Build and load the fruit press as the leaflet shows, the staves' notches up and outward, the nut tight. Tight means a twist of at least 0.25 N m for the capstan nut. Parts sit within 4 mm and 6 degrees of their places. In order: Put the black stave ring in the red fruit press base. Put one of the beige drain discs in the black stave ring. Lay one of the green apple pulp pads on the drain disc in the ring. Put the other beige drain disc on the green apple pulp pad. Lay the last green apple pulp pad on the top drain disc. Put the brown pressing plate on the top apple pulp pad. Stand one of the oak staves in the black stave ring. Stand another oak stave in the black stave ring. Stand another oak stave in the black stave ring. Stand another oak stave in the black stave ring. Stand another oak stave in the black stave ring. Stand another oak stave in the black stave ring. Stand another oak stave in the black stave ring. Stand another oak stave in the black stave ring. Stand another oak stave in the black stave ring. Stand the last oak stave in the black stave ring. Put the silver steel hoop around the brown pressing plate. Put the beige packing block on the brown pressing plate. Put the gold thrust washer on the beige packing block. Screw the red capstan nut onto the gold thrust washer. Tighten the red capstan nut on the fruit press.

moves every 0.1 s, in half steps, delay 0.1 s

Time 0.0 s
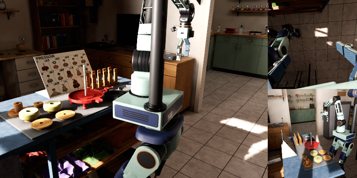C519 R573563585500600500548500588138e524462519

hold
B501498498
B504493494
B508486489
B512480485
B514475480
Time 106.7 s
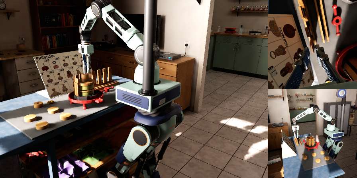C519 R417598640500600499577499436022e457492571

R502524499
R500514500
hold
hold
R500498500500500500478
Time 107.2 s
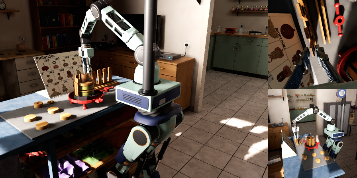C519 R417603640500600500577499436022e456494572

hold
R500500500
hold
hold
hold
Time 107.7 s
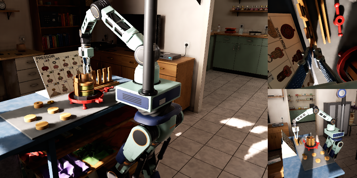C519 R417603640500600500577500436007e456494572

hold
hold
R500478500
R501454496500496500500
R511442479501480502500
R521444455500460500500
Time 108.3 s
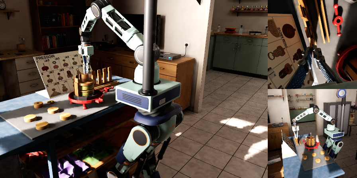C519 R417598640500600500578500437007e457491571

R532452432499438498500
R538460414499422498500
R542464406499416498500
R542464406499416498500
R542466406498414499500
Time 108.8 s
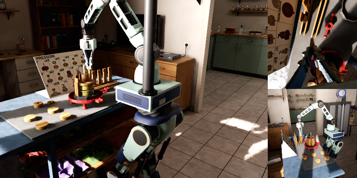C519 R426585621499600501600501492007e472473558

R542466408498414499500
R542466406499414496500
R539474411499418496500
R527504437498444499500
R512534466498472499500
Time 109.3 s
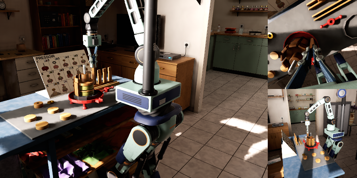C519 R437576596500600501574500567007e494461546

R497540480498488499500
R490530486
R492514492
hold
R500500500
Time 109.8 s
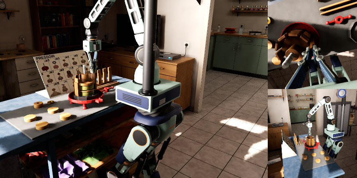C519 R438584590500600500565500576007e493461546

hold
hold
R498504499
R495510497500498500500
R497514497
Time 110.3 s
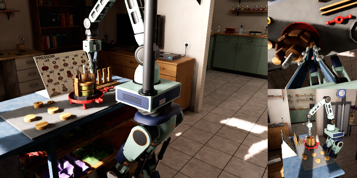C519 R438584589500600500565500576007e493461546

R500514500
R500516500
R500520500
R500522500
R500522500
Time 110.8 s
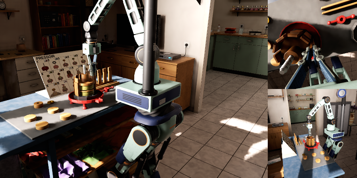C519 R437589589500600500564500577007e490462547

R500514500
hold
hold
R500502500499500498515
hold
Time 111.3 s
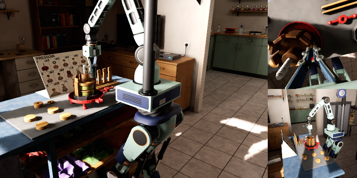C519 R437591589500600500564500577007e488463548

R500502500
hold
hold
hold
R500478500
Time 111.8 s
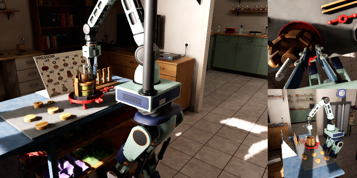C519 R437592589501600499564500577022e488463548

R499460504500498500500
R497456519501486502500
R494462539500472500500
R489482569500450500500
R483502593500432500500
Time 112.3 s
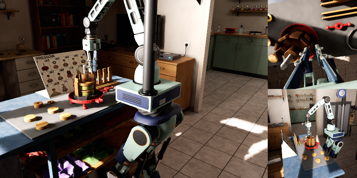C519 R436582595500600500551500586022e491462548

R480510606500424500500
R481510608502422499500
R482510604502422499500
R482510606502422499500
R482510606502422501500e476544568
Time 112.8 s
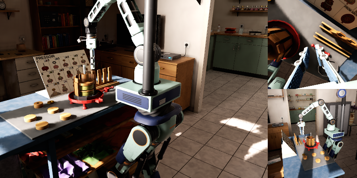C519 R431585624501600499482501598022e481470564

R481508602501424502500
R482510598501426502500
R484514591502434501500
R490524556502458501500
R495530522502482501500
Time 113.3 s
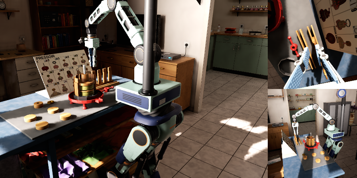C519 R426588650501600499425501567022e476485584

R497520503
R500506500
hold
hold
R500516500
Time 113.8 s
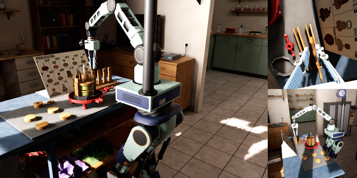C519 R426592651500600500423500563022e476488587

R498532501
R498540501500502500500
R500538500
R502534499
R500524500
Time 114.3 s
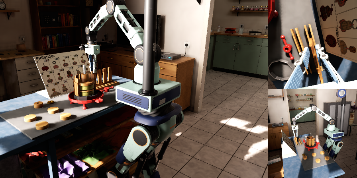C519 R426600651500600500423500564022e474490589

R500514500
hold
R500500500
R500500500500500500478
hold
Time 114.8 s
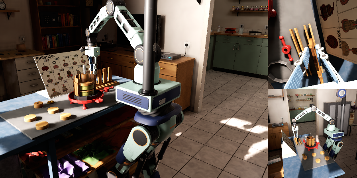C519 R426603651500600500423500564022e474491590

hold
hold
hold
hold
hold
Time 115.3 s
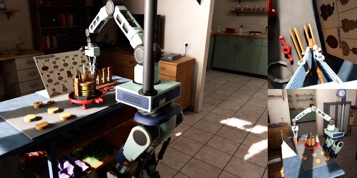C519 R426603651500600500423500564007e474492590

hold
R500478500
R501454498
R506436484500504500500
R512434466500508500500
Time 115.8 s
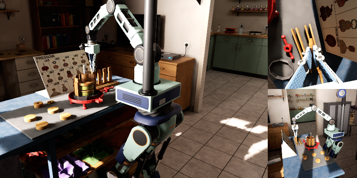C519 R426596651500600500424500564007e475489589

R524450432500516500500
R536474402499524498500
R543486388498528499500
R541486388498528499500
R543488388498530499500
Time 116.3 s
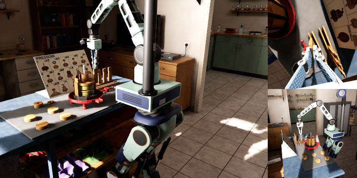C519 R435586628499600501438499578007e483473572

R542488384498530499500
R541488386498528499500
R539490387498528499500
R537488387498528499500
R534488384498528499500
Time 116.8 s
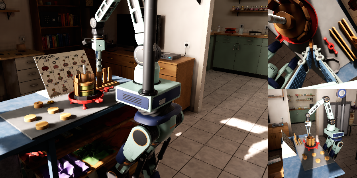C519 R446583596500600501462499592007e497461551

R519488381498528499500
R498488383498528499500
R467488389498530499500
R439488400496530501500
R414488429496528501500
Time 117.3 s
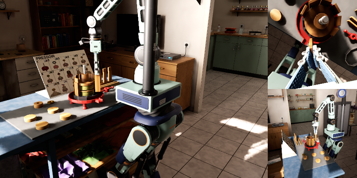C519 R445580565500600501489499599007e510457537

R403492459498526501500
R420506488498520501500
R450520507499512502500
R478524518499506502500
R492522519
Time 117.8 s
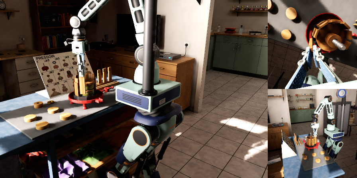C519 R427581559501600500507500600007e496460541

R499514511
hold
hold
hold
R499504504
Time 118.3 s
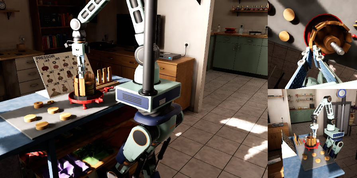C519 R426584561500600500507500600007e494461543

R498508509
R498512507
R501514502
R502518499
R499520498
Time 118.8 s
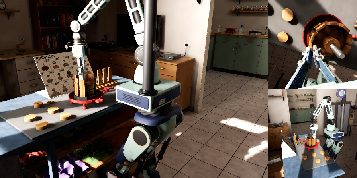C519 R426587562500600500507500600007e492461544

R499522498
R500520500
R500512500
hold
hold
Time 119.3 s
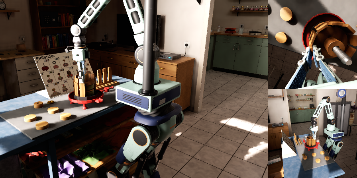C519 R426591562500600500507500600007e489462545

hold
R500500500500500500515
hold
hold
hold
hold
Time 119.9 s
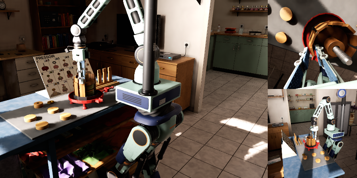C519 R426591562500600500507500600022e489462545

hold
R500478500
R502456501500502500500
R513442509500508500500
R526440522500520500500
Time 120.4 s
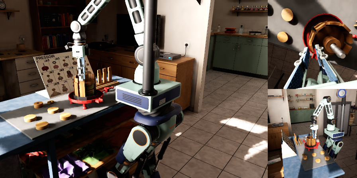C519 R427585562500600500508500600022e492461544

R551462547500540500500
R574494570499558498500
R571510591499570498500
R552512604500576500500
R527512611500574500500
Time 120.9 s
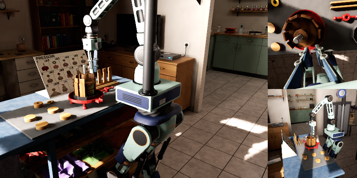C519 R442580580500600500554500584022e503459542

R512512617502574499500
R498510618501570498500
R489510618502568499500
R485512616502566499500e439532553
R482510614502566501500
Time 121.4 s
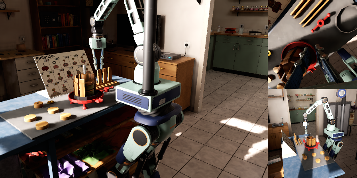C519 R443583612501600499595500530022e492463555

R480510615502566501500
R481510617502566501500
R479510619502568499500
R481510617502566499500
R483512610502562501500
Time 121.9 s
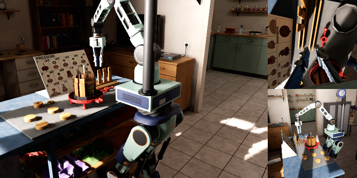C519 R438585644501600499594499467022e476477572

R484514597502556501500
R487522563502536501500
R495532528502514501500
R497522505504504501500
hold
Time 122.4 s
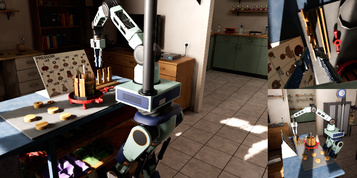C519 R435591662501600499577499437022e469492586

hold
R500500500
R500502500
R500516500
R499532498
R499540498
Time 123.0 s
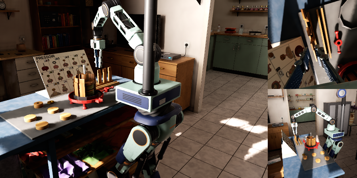C519 R435593662500600500577500436022e468492586

R500538500
R500532500
R500526500
R500514500
hold
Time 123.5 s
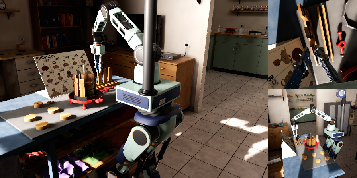C519 R435602661500600500577500437022e467496588

hold
R500498500500500500478
hold
hold
hold
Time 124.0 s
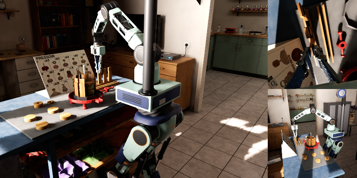C519 R435603661500600500577500437008e467496588

hold
hold
hold
hold
R500480500
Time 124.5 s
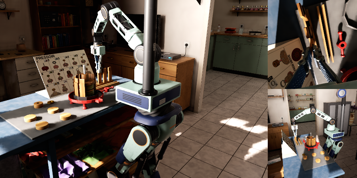C519 R435602661500600500577500437007e467496588

R501458498
R506448482500494500500
R512452460500488500500
R521462429500478500500
R531474403498468501500
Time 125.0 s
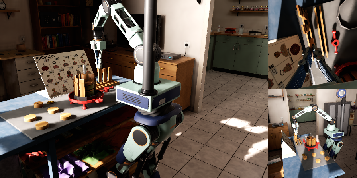C519 R437592655500600501581501442007e470488583

R532480393498464499500
R533480390498464499500
R531480389498464499500
R531480389498462499500
R529480389498462499500
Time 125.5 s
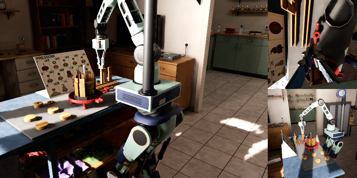C519 R445586626499600501596501472007e482469564

R525480388498462499500
R518478386499462496500
R510478386499462496500
R491480393498464499500
R477484403496468499500
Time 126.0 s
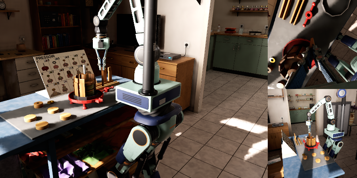C519 R450580595500600502600500508007e500459546

R473500428498476499500
R477516458498486499500
R480526480498494501500
R481524492
R489512497
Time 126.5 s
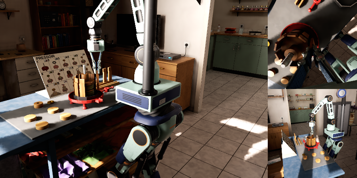C519 R444583581500600500597500524007e502459542

hold
hold
hold
R496504499
R491508498500498500500
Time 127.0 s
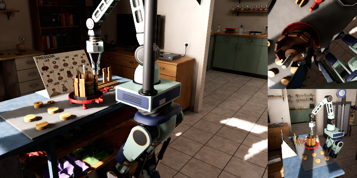C519 R443584581500600500597500523007e501459543

R491512498
R498514499
R502518499
R500522500
R500522500
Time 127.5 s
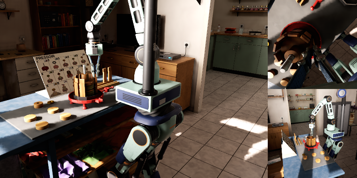C519 R442588581500600500597500524007e498460544

R500520500
R500512500
hold
hold
R500502500500500500515
hold
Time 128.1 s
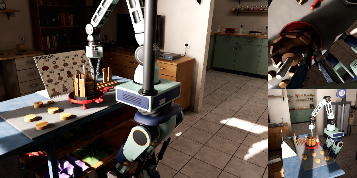C519 R442591581500600500597500524007e495460545

hold
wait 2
R500500500
hold
hold
R500476500
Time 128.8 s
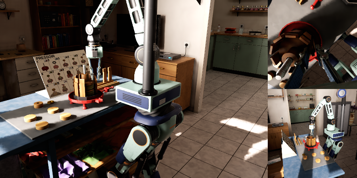C519 R442591581500600500597500524022e495460545

R501454504500496500500
R502452531500480500500
R500468564500458500500
R500488595499436498500
R501502615499420498500
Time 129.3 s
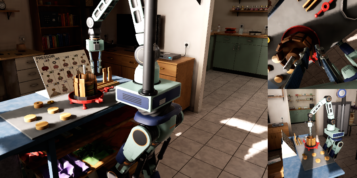C519 R442582590500600500589500546022e498460545

R502508626500414500500
R503508629502412499500
R504508627502412499500
R502508626502412499500
R502508628502410501500
